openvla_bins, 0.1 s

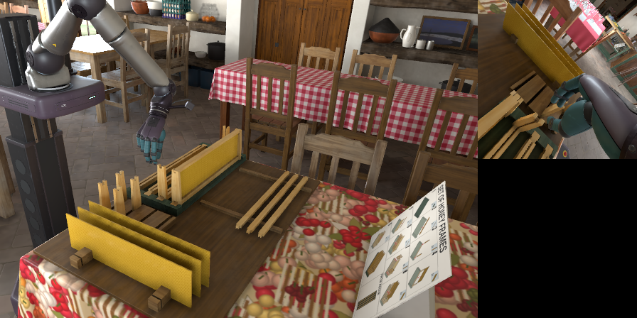R -278 -4 1227, -8 91 42, -23 39 -89, 25, tips 15 27 124, 23 67 125, 7 67 126, -10 40 65, -21 39 59. Base. Camera 1526, 5 -89 -45

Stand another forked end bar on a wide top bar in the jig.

124 127 124 129 116 122 66 128 128 128 128 128 128 128 128 128 128 128 128 128 128 128 128 128 128
